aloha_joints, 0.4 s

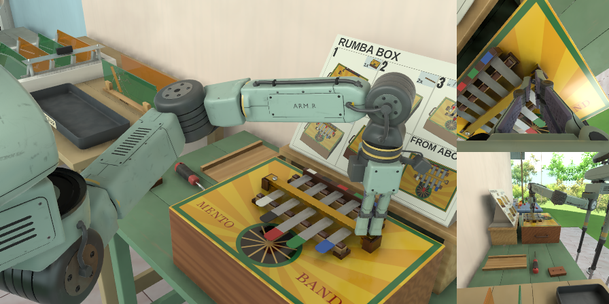R joints -28 100 79 92 -101 -101 155, 728 -176 205, 0 0 -100, -66 -75 0, 7. Torso joints 606. Base. Camera 105 -510 737, 57 66 -50, 75 -66 0
[-0.481, 1.751, 1.370, 1.602, -1.761, -1.763, 2.709, 0.06, 0.606, 0.000, 0.000, 0.000]

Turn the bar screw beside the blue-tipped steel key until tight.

[-0.492, 1.803, 1.419, 1.605, -1.813, -1.711, 1.842, 0.18, 0.606, 0.000, 0.000, 0.000]
